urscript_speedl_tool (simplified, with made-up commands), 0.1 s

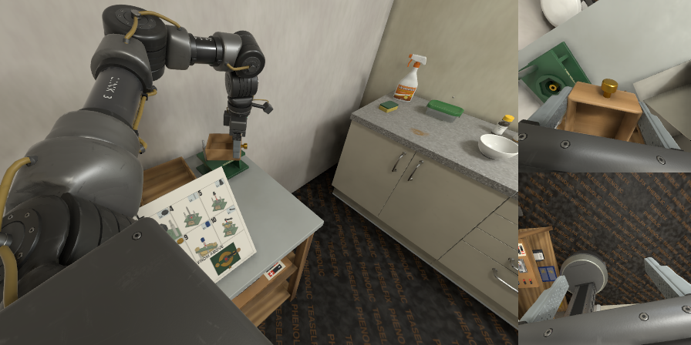R 584 355 18, 0 100 0, 74 0 -67, 110. L -71 468 615, -11 99 1, -1 0 -100, 90. Base. Head 42 44. Camera 1520, 0 70 72, 100 0 0

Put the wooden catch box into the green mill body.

right: speedl(in_tool([0.000, 0.000, 0.000, 0.00, 0.00, 0.00]), a=5)
right: rq_move(0)
left: speedl(in_tool([0.046, 0.020, 0.120, 0.12, 0.01, 1.13]), a=5)
left: rq_move(70)
set_base([0.000, 0.000, 0.00])
set_head([0.00, 0.00])
